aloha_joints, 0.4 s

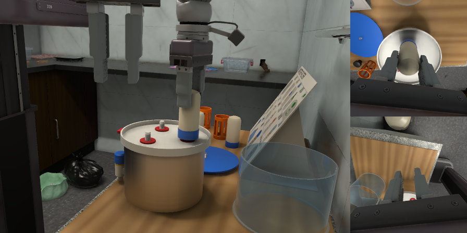R joints 26 38 21 81 0 39 -135, 470 -388 328, 0 -1 -100, -94 -33 0, 26. L joints -34 60 16 62 0 40 -160, 485 -92 238, 1 -1 -100, -24 -97 0, 43. Torso joints 929. Base. Camera 636 -704 375, -28 92 -27, 95 30 4
[-0.586, 1.054, 0.284, 1.088, -0.004, 0.701, -2.798, 0.45, 0.450, 0.668, 0.362, 1.417, -0.005, 0.687, -2.358, 0.27, 0.929, 0.000, 0.000, 0.000]

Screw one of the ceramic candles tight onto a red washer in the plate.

[-0.586, 1.059, 0.289, 1.090, -0.001, 0.691, -2.908, 0.61, 0.450, 0.664, 0.363, 1.421, -0.006, 0.685, -2.358, 0.27, 0.929, 0.000, 0.000, 0.000]
